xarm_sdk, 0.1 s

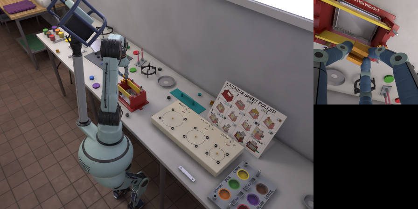R 298 276 209, 0 -1 -100, 22 98 -1, 20, tips 0 -32 149, 10 5 146, -10 5 146. Base. Camera -524 -873 1250, 51 51 -69, 71 -71 0
arm.set_servo_cartesian([297.6, 276.2, 209.0, -179.4, 0.3, 167.5])
arm.set_gripper_position(121)
arm.move_thumb(0.0, -32.2, 149.1)
arm.move_index(9.7, 5.3, 146.2)
arm.move_middle(-9.7, 5.2, 146.1)
base.move(0.0, 0.0, 0.0)

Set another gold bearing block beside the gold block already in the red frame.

arm.set_servo_cartesian([295.7, 323.8, 190.1, -180.1, 0.2, 172.0])
arm.set_gripper_position(31)
arm.move_thumb(0.0, -25.9, 147.6)
arm.move_index(7.2, 1.8, 144.7)
arm.move_middle(-7.3, 1.0, 144.1)
base.move(0.0, 0.2, 0.0)
